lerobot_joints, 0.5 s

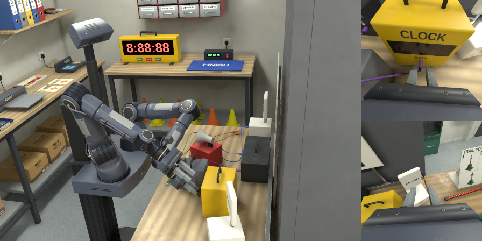R joints 53 1 38 120 78 -7 83, 505 -361 1151, 81 -14 -57, -17 -98 0, 32. L joints -12 85 42 104 47 -84 124, 458 -114 886, 74 -2 -67, -3 -100 0, 21. Torso joints 585. Base. Camera 810 -1457 1957, -25 86 -45, 97 24 -8
{"right_j1.pos": 53.0, "right_j2.pos": 0.9, "right_j3.pos": 38.4, "right_j4.pos": 120.1, "right_j5.pos": 77.8, "right_j6.pos": -6.9, "right_j7.pos": 83.0, "right_grip.pos": 29, "left_j1.pos": -11.8, "left_j2.pos": 85.1, "left_j3.pos": 42.5, "left_j4.pos": 104.3, "left_j5.pos": 47.4, "left_j6.pos": -83.8, "left_j7.pos": 123.8, "left_grip.pos": 19, "t1.pos": 585.0, "forward.pos": 0.0, "left.pos": 0.0, "turn_left.pos": 0.0}

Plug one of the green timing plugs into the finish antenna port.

{"right_j1.pos": 53.0, "right_j2.pos": 0.9, "right_j3.pos": 38.4, "right_j4.pos": 120.1, "right_j5.pos": 77.8, "right_j6.pos": -7.0, "right_j7.pos": 82.9, "right_grip.pos": 29, "left_j1.pos": -10.0, "left_j2.pos": 76.7, "left_j3.pos": 44.9, "left_j4.pos": 116.7, "left_j5.pos": 45.0, "left_j6.pos": -79.5, "left_j7.pos": 118.5, "left_grip.pos": 29, "t1.pos": 585.0, "forward.pos": 0.0, "left.pos": -0.1, "turn_left.pos": 0.0}
